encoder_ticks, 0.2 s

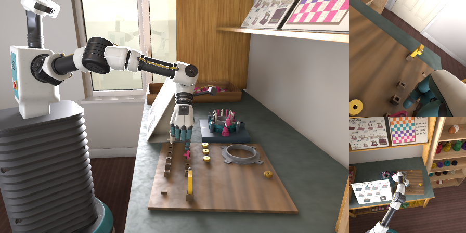R joints -26 111 53 -91 82 -74, 325 -727 83, 0 0 -100, -68 -73 0, 9, tips 15 30 124, 15 64 126, 7 43 74, -10 40 66, -21 39 59. Torso joints 237. Base. Camera -191 -1333 477, 57 75 -34, 79 -61 -2
1747,3310,2655,1018,2978,1202,9,15,30,124,15,64,126,7,43,74,-10,40,66,-21,39,59,237,0,0,2048

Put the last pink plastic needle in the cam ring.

1747,3310,2655,1017,2978,1202,2,15,34,124,16,58,126,7,44,74,-10,40,65,-21,38,59,237,0,0,2048
